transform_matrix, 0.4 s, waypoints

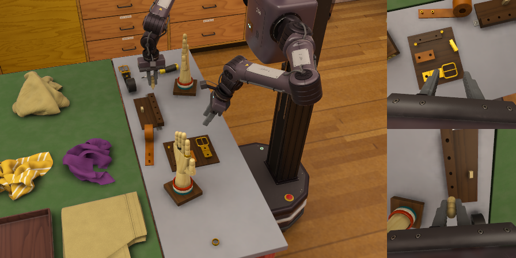R 543 -103 130, 0 0 -100, 100 -1 0, 15. L 392 207 144, 41 -14 -90, -33 -95 0, 46. Camera 808 1482 1295, -20 -71 -67, -96 27 1
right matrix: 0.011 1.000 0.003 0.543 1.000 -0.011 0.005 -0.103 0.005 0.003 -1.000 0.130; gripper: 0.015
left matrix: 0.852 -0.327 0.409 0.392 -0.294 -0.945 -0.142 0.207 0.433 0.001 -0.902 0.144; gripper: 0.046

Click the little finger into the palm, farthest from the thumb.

right matrix: 0.165 0.986 0.000 0.500 0.986 -0.165 -0.003 -0.174 -0.003 0.001 -1.000 0.217; gripper: 0.000
left matrix: 0.852 -0.327 0.409 0.392 -0.294 -0.945 -0.142 0.206 0.433 0.001 -0.901 0.144
